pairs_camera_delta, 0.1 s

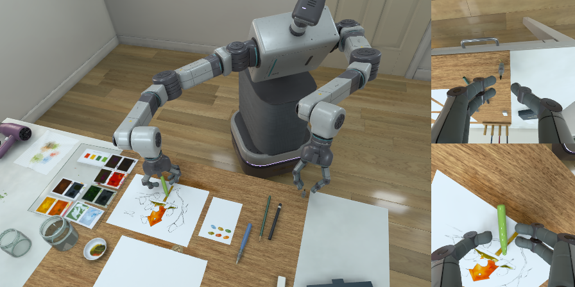R -185 145 1052, 8 67 74, 94 -30 16, 33, tips 0 -25 129, 12 25 130, -12 25 130. L 294 136 939, -13 90 42, 88 29 -37, 24, tips 0 21 145, 12 -20 147, -12 -20 147. Camera 873, -8 -67 -74

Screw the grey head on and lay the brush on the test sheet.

R: position x=+1 y=+9 z=+9 rotation rx=+0.1 ry=-0.3 rz=-0.4 grip=-5 thumb thumb_x=+0 thumb_y=+1 thumb_z=+0 index index_x=+0 index_y=-5 index_z=+0 middle middle_x=+0 middle_y=-5 middle_z=+0 | L: position x=+0 y=+0 z=+0 rotation rx=+0.1 ry=-0.1 rz=+0.0 grip=+1 thumb thumb_x=+0 thumb_y=+1 thumb_z=+0 index index_x=+0 index_y=+0 index_z=+0 middle middle_x=+0 middle_y=+0 middle_z=+0
